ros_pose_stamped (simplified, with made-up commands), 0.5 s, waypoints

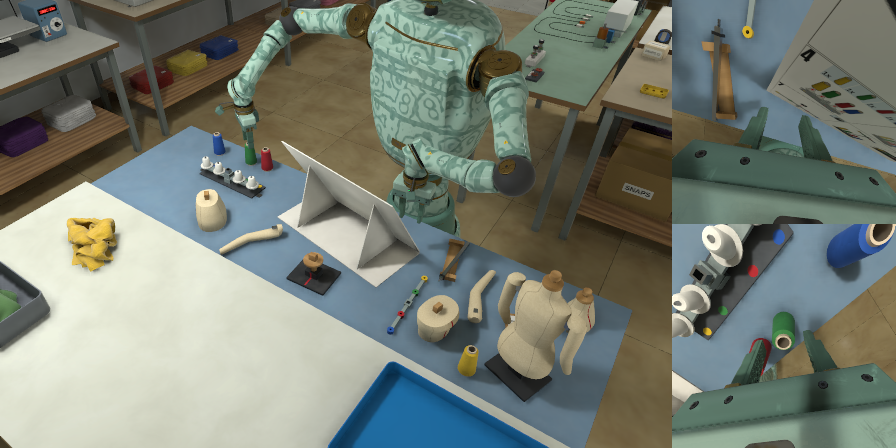R 353 -538 97, 0 0 -100, -33 -94 -1, 53. L 274 172 137, 0 1 -100, 34 -94 0, 44. Base. Camera 1227 891 1135, -51 -56 -66, -74 68 0
right_pose: {position: {x: 0.3528, y: -0.5379, z: 0.0967}, orientation: {x: -0.986, y: 0.167, z: -0.001, w: 0.002}}
right_gripper: {position: 0.0533}
left_pose: {position: {x: 0.2742, y: 0.1716, z: 0.1372}, orientation: {x: -0.985, y: -0.174, z: -0.002, w: 0.003}}
left_gripper: {position: 0.0440}
base: {forward: 0.0000, left: 0.0000, turn_left: 0.000}

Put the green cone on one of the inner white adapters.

right_pose: {position: {x: 0.3519, y: -0.5379, z: 0.0633}, orientation: {x: -0.986, y: 0.165, z: -0.001, w: 0.002}}
left_pose: {position: {x: 0.2741, y: 0.1720, z: 0.1373}, orientation: {x: -0.985, y: -0.174, z: -0.003, w: 0.000}}
base: {forward: 0.0000, left: -0.0001, turn_left: 0.000}
